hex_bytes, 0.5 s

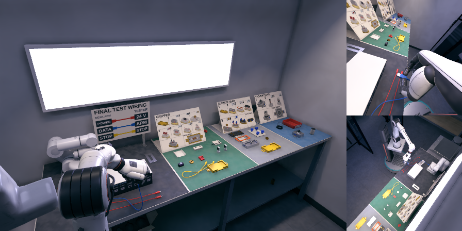R -177 765 803, -4 97 22, 96 -2 27, 0, tips 24 51 154, 26 81 156, 9 64 89, -14 61 79, -31 59 72. Base. Camera 921, 1 42 91, 100 -2 0

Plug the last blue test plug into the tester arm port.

6D7897D058597FC63FFFF800800800800800800800800800800800800800800800800800800
